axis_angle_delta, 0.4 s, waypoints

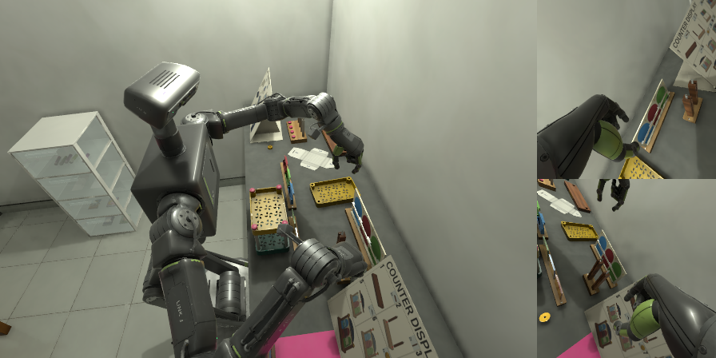R 418 -324 297, 0 0 -100, 82 57 0, 26, tips 15 17 125, 15 73 125, 6 43 74, -10 40 66, -21 39 60. L 538 14 321, 0 0 -100, -83 55 0, 26, tips 15 -17 125, 15 -73 125, 6 -43 74, -10 -41 66, -21 -39 60. Base. Camera 278 -624 925, 0 72 -69, 99 -8 -8

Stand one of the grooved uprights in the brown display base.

right position: 2.2 -0.1 -1.0; rotation: -0.02 -0.01 1.00 16.9; gripper: 1.5; thumb: 0.1 1.1 -0.2; index: 0.1 -1.1 -0.2; middle: 0.0 0.0 -0.1; ring: 0.0 0.0 -0.2; little: 0.0 0.0 -0.1
left position: -1.3 -4.6 -2.6; rotation: 0.01 -0.01 -1.00 17.0; gripper: 1.6; thumb: 0.1 -1.1 -0.1; index: 0.1 1.0 -0.2; middle: 0.0 0.0 -0.1; ring: 0.0 0.0 -0.1; little: 0.1 0.0 -0.1
base: 0.0 0.0 0.0
